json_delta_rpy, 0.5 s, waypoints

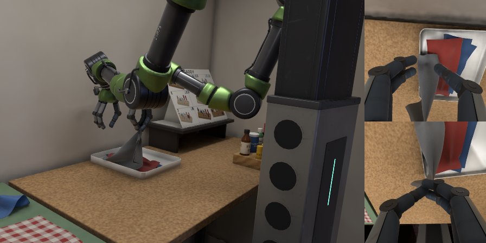R 464 67 984, -1 6 -100, 12 -99 -6, 0, tips 0 -3 141, 12 3 143, -12 6 145. L 639 87 965, 7 6 -100, 12 -99 -6, 30, tips 0 24 146, 12 -23 147, -12 -23 147. Base. Camera -419 752 1226, 69 -70 -19, -71 -71 6

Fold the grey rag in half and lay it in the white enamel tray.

{"right": {"position": {"x": 0.2, "y": -0.5, "z": 0.5}, "rotation": {"roll": 1.5, "pitch": 0.1, "yaw": 0.0}, "thumb": {"thumb_x": 0.0, "thumb_y": 11.7, "thumb_z": -6.3}, "index": {"index_x": 0.0, "index_y": -7.2, "index_z": -3.4}, "middle": {"middle_x": 0.0, "middle_y": -12.8, "middle_z": -6.0}}, "left": {"position": {"x": -12.7, "y": -4.3, "z": -21.9}, "rotation": {"roll": -0.5, "pitch": 5.7, "yaw": 0.0}, "grip": 0.43, "thumb": {"thumb_x": 0.0, "thumb_y": 11.4, "thumb_z": 0.0}, "index": {"index_x": 0.0, "index_y": -11.7, "index_z": 0.1}, "middle": {"middle_x": 0.0, "middle_y": -11.7, "middle_z": 0.1}}}
